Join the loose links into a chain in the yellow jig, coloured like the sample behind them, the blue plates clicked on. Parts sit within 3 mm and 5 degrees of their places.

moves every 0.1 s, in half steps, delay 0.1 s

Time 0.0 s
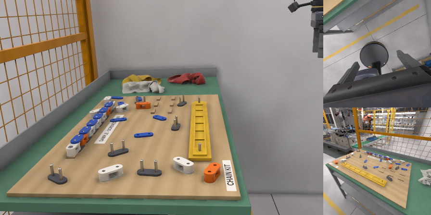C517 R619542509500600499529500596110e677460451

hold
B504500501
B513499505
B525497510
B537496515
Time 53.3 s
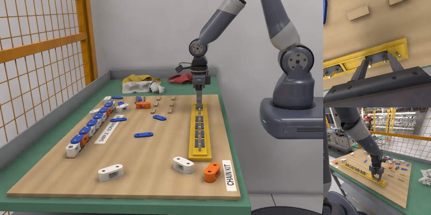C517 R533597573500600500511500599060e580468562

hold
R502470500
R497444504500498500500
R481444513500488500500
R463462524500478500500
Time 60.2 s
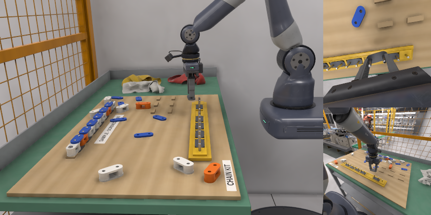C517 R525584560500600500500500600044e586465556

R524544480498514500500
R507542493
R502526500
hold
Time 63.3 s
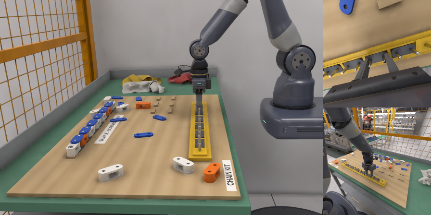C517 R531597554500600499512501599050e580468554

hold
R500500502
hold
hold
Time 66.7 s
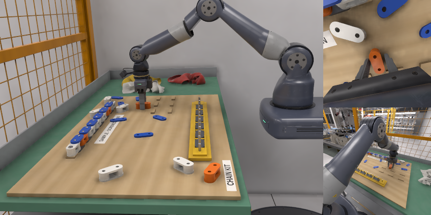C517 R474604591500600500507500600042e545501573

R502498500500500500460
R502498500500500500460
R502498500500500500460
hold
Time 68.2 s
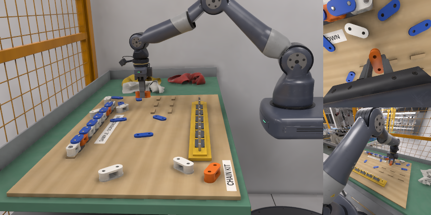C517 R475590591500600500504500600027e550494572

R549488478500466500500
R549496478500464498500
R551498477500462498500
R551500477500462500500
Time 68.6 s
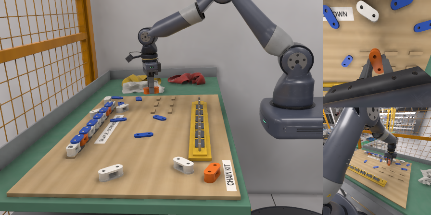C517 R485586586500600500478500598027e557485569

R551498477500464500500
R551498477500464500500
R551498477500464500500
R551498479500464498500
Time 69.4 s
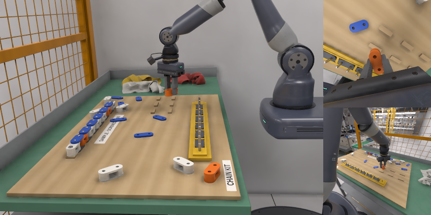C517 R506586576500600500430500571027e571473563

R551498479500464500500
R549500478500464500500
R551500477500462498500
R549498478500464498500
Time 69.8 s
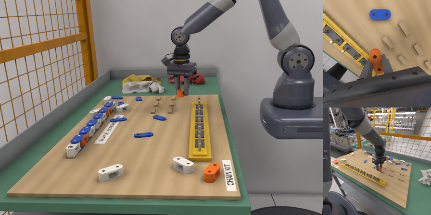C517 R518586570500600500411500546027e580468560

R551498479500464500500
R548502480500466500500
R542504481500470500500
R531508485498476500500
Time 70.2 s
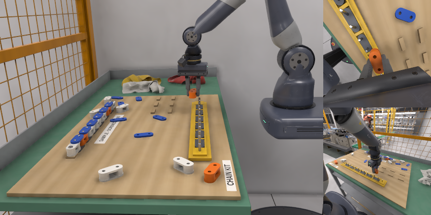C517 R527586566500600501403500524027e586466558

R522512492498484498500
R511508496
R504502499500498500500
hold
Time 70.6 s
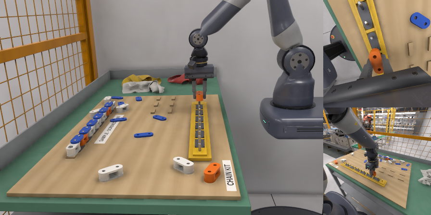C517 R532588564501600500401501511027e588465557

hold
R498510500
R496522499
R498530500
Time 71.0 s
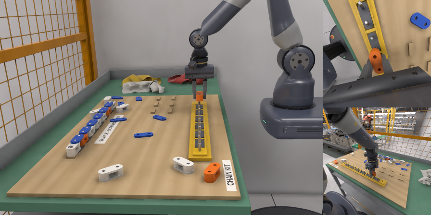C517 R532588564501600500401501511027e587465557

R500532500
R502534500
R502532500
R500520500
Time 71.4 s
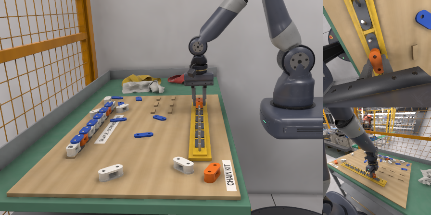C517 R532596564501600500401501511027e581468558

hold
hold
hold
R502500502500500500514
R502500502500500500513
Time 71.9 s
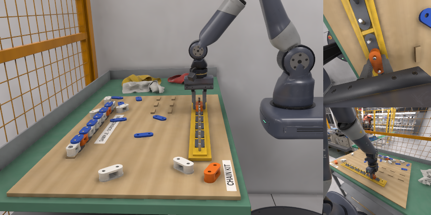C517 R532598563501600500401501511027e579469558

hold
hold
hold
hold
R502484500
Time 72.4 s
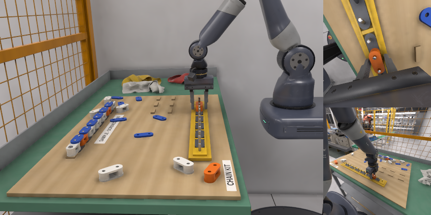C517 R532598564501600500401501511040e579469558

R502470500
R500460500
R498458502
R477460506500504500500
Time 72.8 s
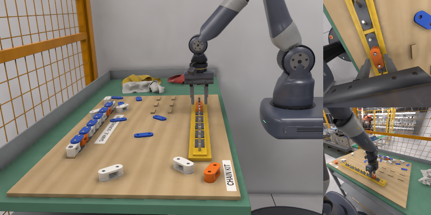C517 R532592564500600500401500511040e583467558

R451466513500510500497
R421478522500516500507
R402490527500520500500
R393498527500520500500
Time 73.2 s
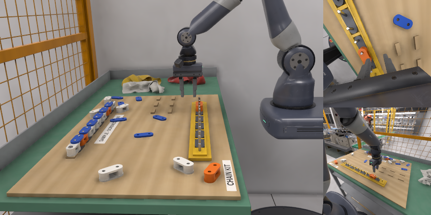C517 R519586567501600500402501520037e581468558

R393500527500520500500
R393498527500522502500
R391498529500522502500
R391498529500522502500
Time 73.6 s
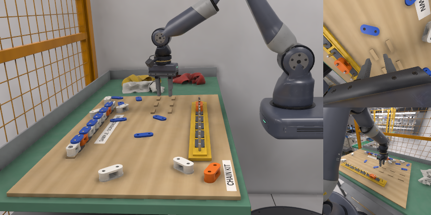C517 R495586573501600500406501535037e566477562

R391498529500522502500
R391498529502522502500
R393498527502520502500
R400502524500520502500
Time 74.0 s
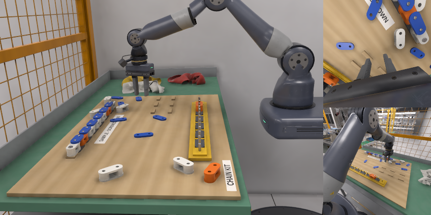C517 R471586579501600500413501550037e550492566

R408508524500518502500
R434518518500512502500
R461524511502508502500
R483516505
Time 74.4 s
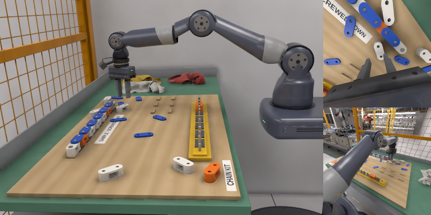C517 R454589583501600499419501559037e537514569

hold
hold
hold
R500512500
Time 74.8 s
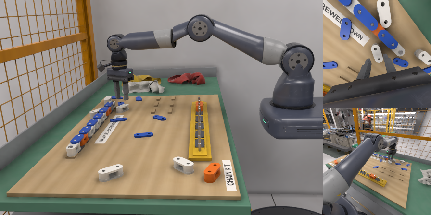C517 R453591584500600500420500560037e535519569

R498528500
R498542500
R500546500
R502542500
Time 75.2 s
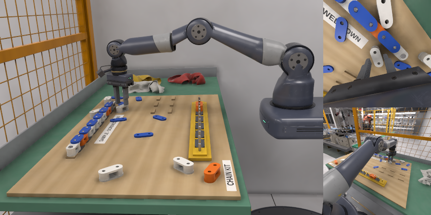C517 R452598584500600500420500560037e534522569

R502530500
R502512500
hold
R502498500
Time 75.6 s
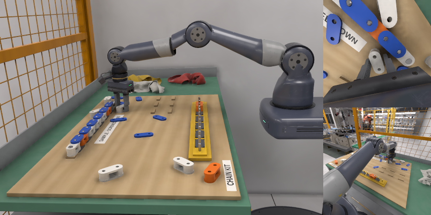C517 R452604584500600500420500560037e533524569

R502498500500500500463
hold
hold
hold
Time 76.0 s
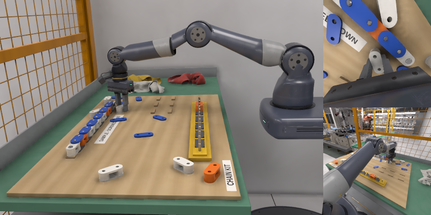C517 R452603584500600500420500560028e533524569

hold
hold
R502484500
R502466500
R502452500
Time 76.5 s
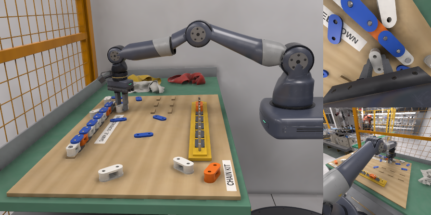C517 R452601584500600500420500560027e533524569

R504446501
R514442501500498500500
R527444499500494500500
R555458500500490500500
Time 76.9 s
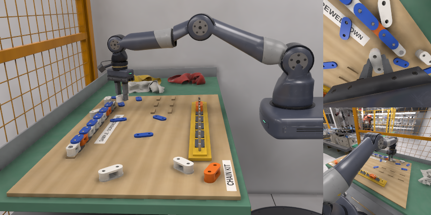C517 R454590584500600500419500559027e535518569

R581476501498486500500
R598488500498482500500
R604496499500480498500
R606500499500480498500
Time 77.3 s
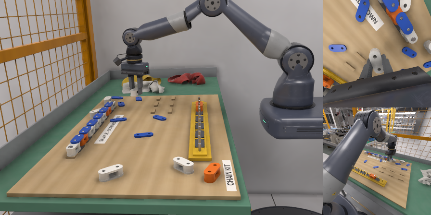C517 R471586583500600500413500550027e547497568

R606500499500480498500
R604500499500482498500
R606498499500482498500
R604498501500480500500
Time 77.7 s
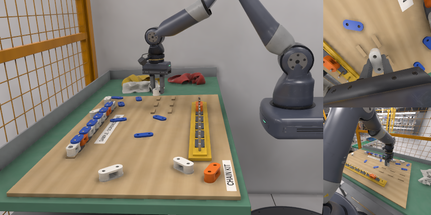C517 R493586583500600500407500537027e561482567

R606500501500480500500
R604500499500482498500
R602500498500482498500
R596500499500482498500
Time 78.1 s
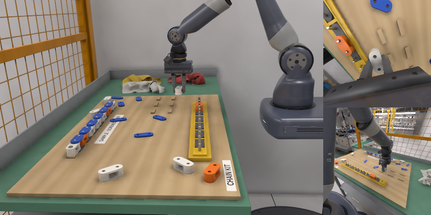C517 R518586583500600500402500521027e579469565

R587504500500484500500
R567508500500488500500
R545512500500492498500
R522508500500496498500
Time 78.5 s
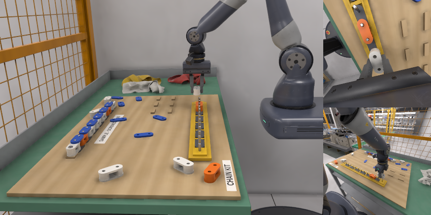C517 R532587583500600500401500512027e587466564

R506502501
hold
hold
R498510500
R498522500500498500500
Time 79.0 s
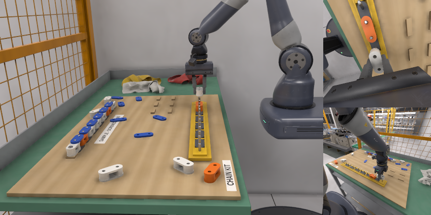C517 R534588583500600500401500511027e588466564

R498528500
R500532500
R500534500
R500532500
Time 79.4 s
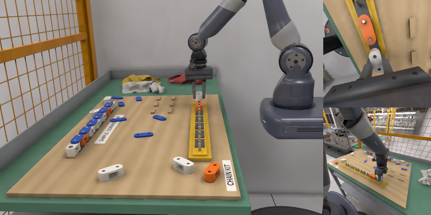C517 R534594583501600500401501510027e583468566

R500520500
hold
hold
R502500500500500500515
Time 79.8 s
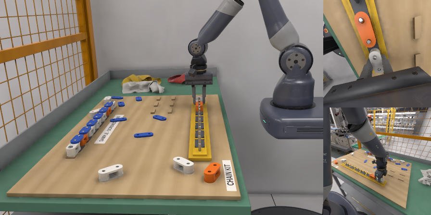C517 R534598582501600500401501510027e579470567

R502500500500500500513
hold
hold
hold
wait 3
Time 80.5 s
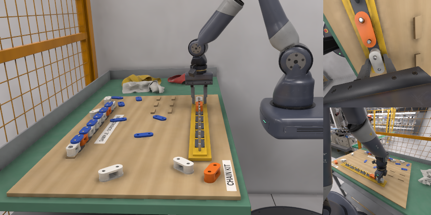C517 R534598582501600500401501510040e579470567

hold
hold
R500486500
R500472500
R502460500
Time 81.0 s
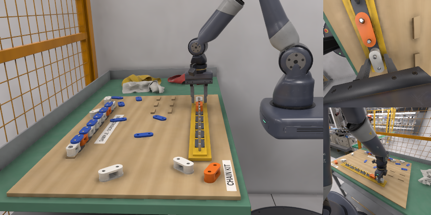C517 R533596582500600500401500510040e580469567

R498456500500502500500
R482458497498508500500
R463466491496516499460
R440478485494526501500
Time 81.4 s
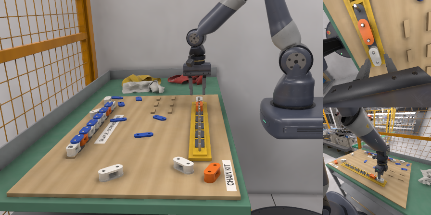C517 R531588582500600500401501514040e585466565

R424490482491532502500
R416498480489534504500
R414500480489536504500
R416498480491536504500
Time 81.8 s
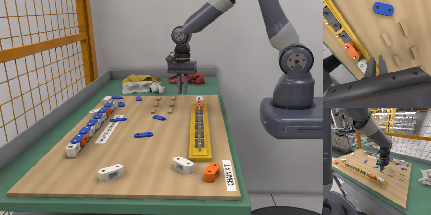C517 R514586578498600493407501537007e578470565

R416498480493536505500
R414498480493536507500
R414498480490534508500
R414498482492536509500
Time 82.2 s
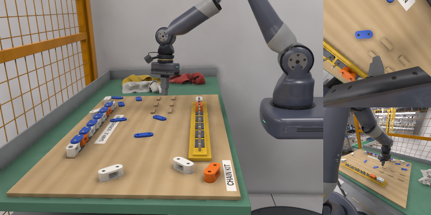C517 R495586574492599489421501561000e568476565

R414498482493536507500
R414498482494536509500
R414498482494536509500
R414496482494536509500
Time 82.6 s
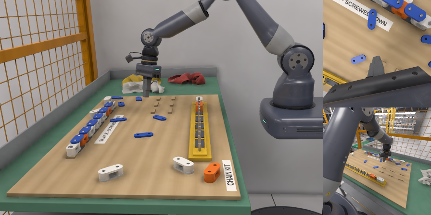C517 R476586570484598488440500580000e559483565

R414496482494536509500
R413496484496536511500
R413496484496536511500
R413496484496536509500
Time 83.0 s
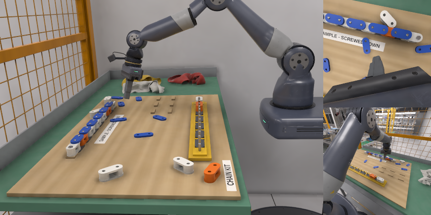C517 R457586566474596490464500593000e550492563

R415498484498536510500
R415498484500536512500
R417496487500534512500
R421502487500532510500
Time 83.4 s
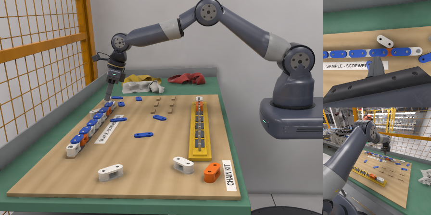C517 R438586562466594497490500599000e541505560

R429508489500530510500
R449518493499522508500
R470520497499514504500
R486514499
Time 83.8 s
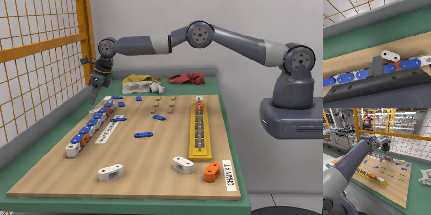C517 R424589560461592503509500600000e532523556

hold
R502498500500500502500
hold
hold
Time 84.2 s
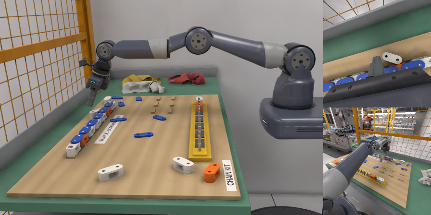C517 R423590560461592504511500599000e531529556

R500518500
R500536500
R500542500
R502534502
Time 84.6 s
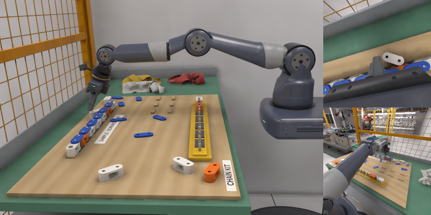C517 R423595560461592504511500599000e530530556

R500522510500500502500
R500506522501500504500
R497500528501500504500
R495498528501500504500
